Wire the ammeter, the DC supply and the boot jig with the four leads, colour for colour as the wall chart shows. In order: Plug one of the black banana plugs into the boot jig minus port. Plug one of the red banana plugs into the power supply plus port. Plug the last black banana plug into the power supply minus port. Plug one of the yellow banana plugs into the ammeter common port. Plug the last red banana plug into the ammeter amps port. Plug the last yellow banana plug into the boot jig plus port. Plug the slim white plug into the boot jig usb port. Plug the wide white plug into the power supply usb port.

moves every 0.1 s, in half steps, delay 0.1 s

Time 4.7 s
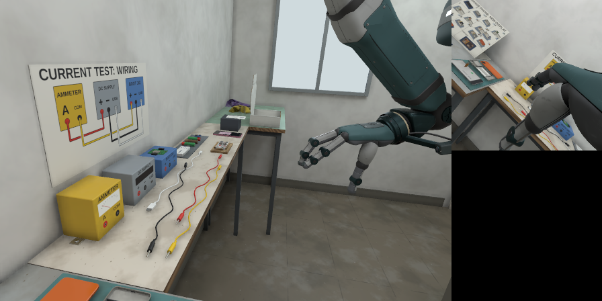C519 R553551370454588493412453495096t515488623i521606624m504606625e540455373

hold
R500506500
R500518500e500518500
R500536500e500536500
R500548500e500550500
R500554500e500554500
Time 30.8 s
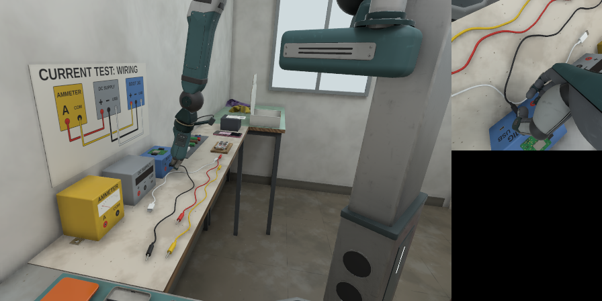C519 R461585473476569568481565427009t518530606i517565608m506543575e496445451

R500504451486536511500
R498506451486536511500
R502504451484536512500
R502504451484536512500
R502504451482536512500
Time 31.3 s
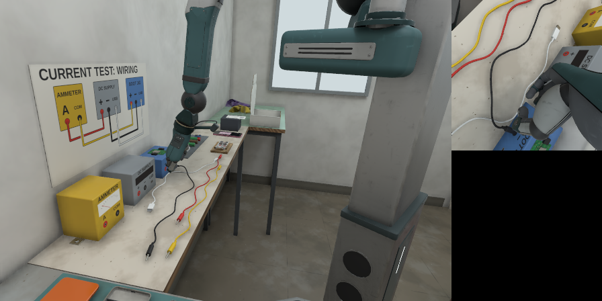C519 R462586460490576564453553430009t518530606i517565608m506543575e495442445

R502506451482534512500
R504506452482534512500
R504504452482534510500
R506504454480534510500
R506504454480534510500
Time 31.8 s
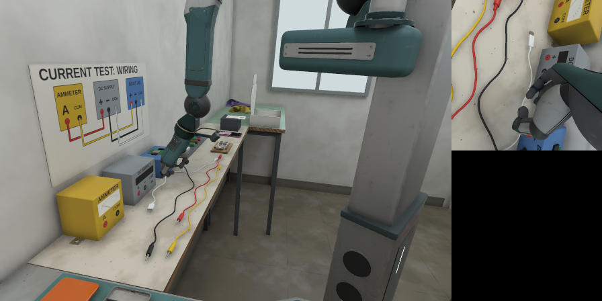C519 R463587448500585553428537441009t518530606i517565608m506543575e493443438

R507506456480534510500
R507506456480532510500
R509504457478532511500
R511504457477532509500
R512504459477532509500
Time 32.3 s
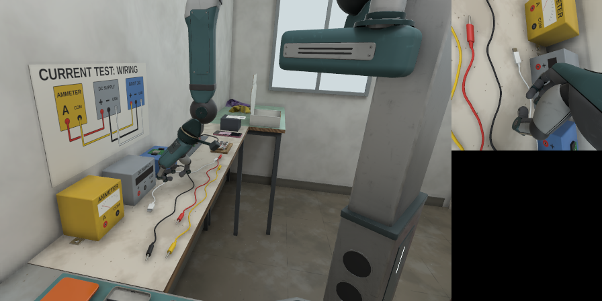C519 R465589437505593536410520460009t518530606i517565608m506543575e492445433

R512506459475532509500
R512506459475532507500
R514506460475532507500
R514504462475532507500
R514506462475530507500
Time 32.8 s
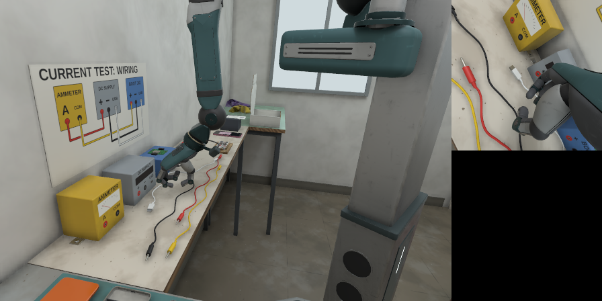C519 R468590426505599513401507485009t518530606i517565608m506543575e491447427

R514506462473530508500
R516506462473530508500
R517506464473530506500
R517506464473528506500
R519508463471528506500
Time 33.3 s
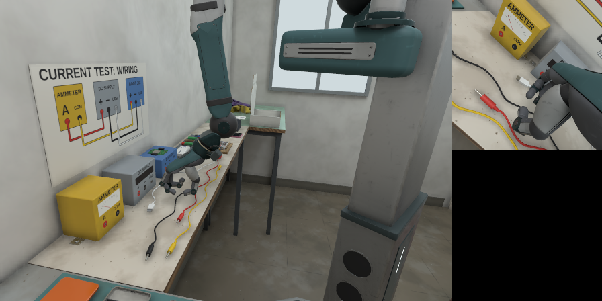C519 R471592415499599489401500511009t518530606i517565608m506543575e491451422

R519506465473526506500
R511504477482516504500
hold
hold
R500500500500500500500
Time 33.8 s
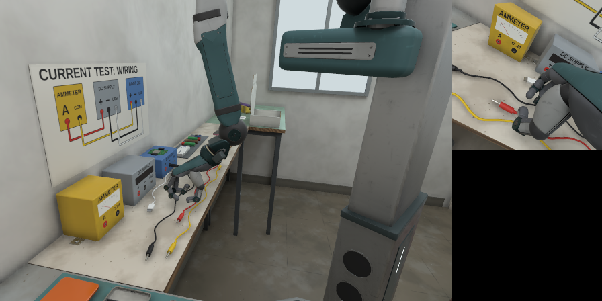C519 R474593409493596474403500525009t518530606i517565608m506543575e491456418

R500502498
R493520485498498500500
R484536475498496500500
R487538478500496500500
R494528491
R500520498
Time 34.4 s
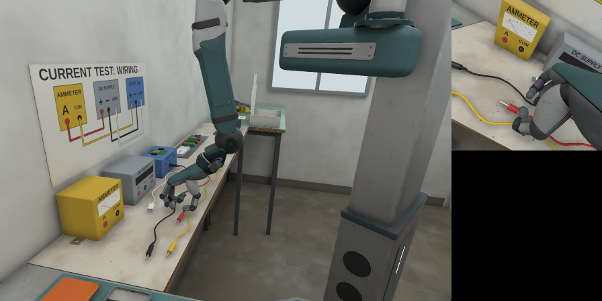C519 R472599405494596473403500523009t518530606i517565608m506543575e491461415

R502518500500500500500
R500516500
R500512500
hold
hold
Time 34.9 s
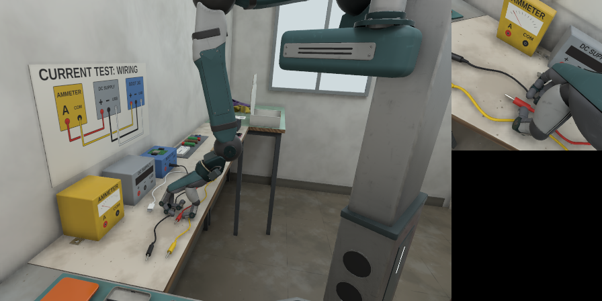C519 R471603405494596473403500523009t518529606i517565608m506543575e492466415

Rt500504500i501495500
hold
Rt500504500
Ri500495500
Rt499502500i500495500
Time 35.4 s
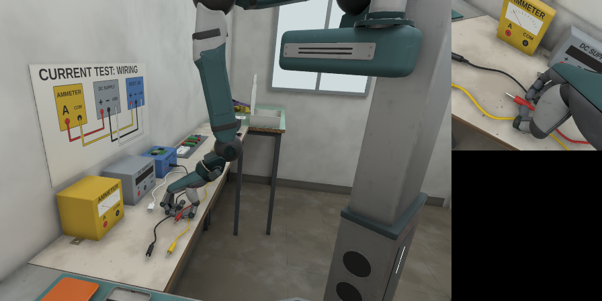C519 R472603405494596473403500523005t518532607i518561608m506543575e492466415

hold
Rt500497500i501495500
Rt500498500i500499500
Rt500501499i500498499m500500499
Rt500505498i500498498m500500497
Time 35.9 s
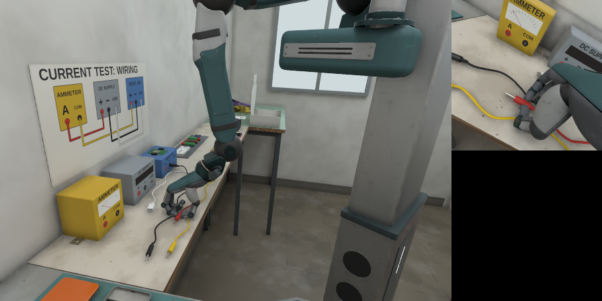C519 R471603405493596473403500523002t518532606i519556608m507543575e492466415

hold
Ri500497499m500500497
Rm500500497
Rm500500497
Rt500503499m500500497
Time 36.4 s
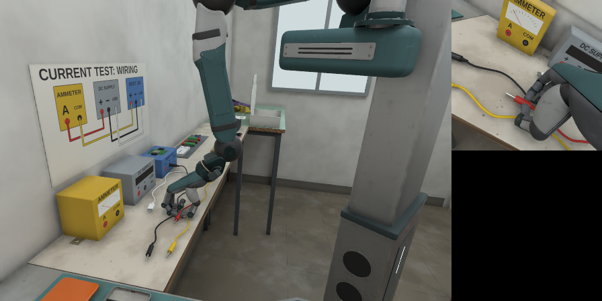C519 R471603405494596473403500523000t518535606i519556607m507544571e492466415

Rm500500497
hold
R502500502t501504499i501496499m500500497
R504490511500502500500t501506497i501494497
R505474523500506500500t500507497i501493497m500500497
R504446528498510498500t500507497m500501498
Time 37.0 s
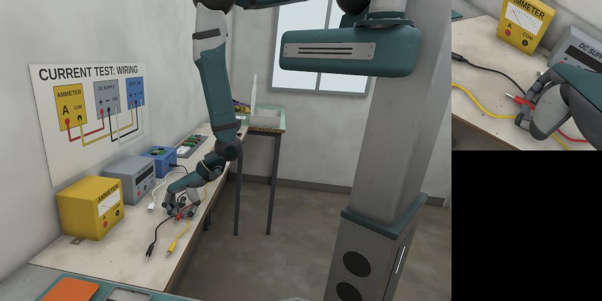C519 R472602406493596474403500523000t518535606i519556607m507544566e492465415

R502430526495514497500m500501498
R496446519490520492500t501507497
R489478515483528487500
R484496510481532486500
R484500510481532486500
